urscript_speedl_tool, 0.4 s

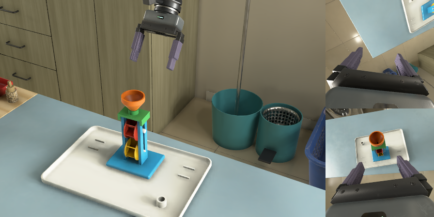R -27 526 1025, -27 79 -55, -90 -2 43, 94. L 364 506 709, -25 96 8, -43 -18 89, 94. Camera 786, 0 55 84, 100 0 0

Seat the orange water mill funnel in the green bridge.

halt
